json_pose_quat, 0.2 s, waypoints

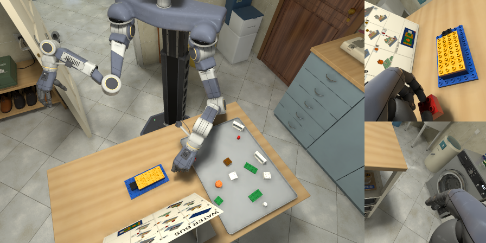R 471 -400 1041, 0 0 -100, 100 0 0, 96, tips 15 -12 123, 21 106 124, 4 106 125, -13 107 122, -28 104 102. L 543 291 935, 1 1 -100, -95 31 -1, 8, tips 17 -31 107, 18 -62 108, 6 -44 66, -10 -42 58, -22 -41 53. Base. Camera 912 404 1845, -55 -18 -82, -36 93 4
{"right": {"position": [0.471, -0.400, 1.041], "rotation": [0.000, -0.707, -0.707, 0.002], "gripper": 0.096, "thumb": [0.015, -0.012, 0.123], "index": [0.021, 0.106, 0.124], "middle": [0.004, 0.106, 0.125], "ring": [-0.013, 0.107, 0.122], "little": [-0.028, 0.104, 0.102]}, "left": {"position": [0.543, 0.291, 0.935], "rotation": [0.006, -0.589, 0.808, 0.000], "gripper": 0.008, "thumb": [0.017, -0.031, 0.107], "index": [0.018, -0.062, 0.108], "middle": [0.006, -0.044, 0.066], "ring": [-0.010, -0.042, 0.058], "little": [-0.022, -0.041, 0.053]}, "base": [0.000, 0.000, 0.000]}

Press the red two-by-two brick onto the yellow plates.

{"right": {"position": [0.470, -0.401, 1.041], "rotation": [0.000, -0.707, -0.707, 0.001]}, "left": {"position": [0.593, 0.220, 0.940], "rotation": [0.006, -0.469, 0.883, -0.002], "gripper": 0.000, "thumb": [0.018, -0.038, 0.104], "index": [0.018, -0.057, 0.105], "middle": [0.006, -0.045, 0.064], "ring": [-0.010, -0.043, 0.057], "little": [-0.022, -0.041, 0.052]}}
